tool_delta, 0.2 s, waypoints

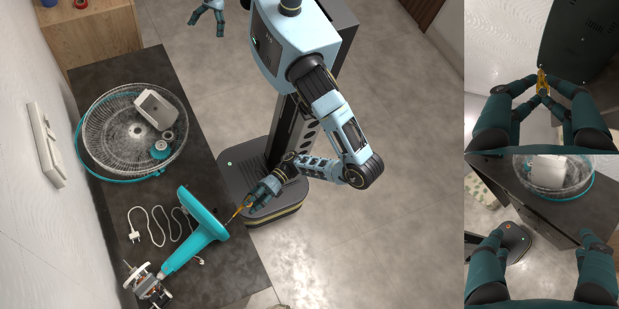R -52 1239 1240, -29 77 -57, -89 1 46, 112, tips 19 -66 131, 19 66 131, -19 66 131, -19 -66 131. L 114 1316 502, -70 14 -70, -21 90 39, 8, tips 18 12 131, 19 -12 131, -19 -6 130, -19 5 130. Camera 2234, 4 88 47, 100 -4 0

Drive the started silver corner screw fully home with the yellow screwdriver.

R500500500i500500500m500500500r500500500 L500501500500500500492t500488495i503519491m500515493r500485493
